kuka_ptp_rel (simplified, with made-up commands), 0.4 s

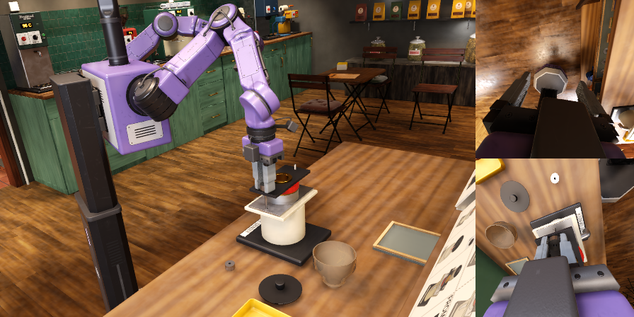R joints 128 2 -79 124 81 -71 76, 200 -567 201, 0 0 -100, -15 99 0, 23. L joints 130 -7 29 64 5 -82 55, 586 36 253, 0 0 -100, 0 -100 0, 94. Torso joints 774. Base. Camera -286 -1295 633, 46 80 -38, 85 -52 -8

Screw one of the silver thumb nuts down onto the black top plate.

R: PTP_REL {A1 0.05, A2 -0.03, A3 -0.01, A4 -0.05, A5 -0.08, A6 -0.03, A7 0.23}
R: GRIP(37.1)
L: PTP_REL {A1 -0.07, A2 -0.01, A3 -0.01, A4 -0.10, A5 0.01, A6 -0.05, A7 -0.01}
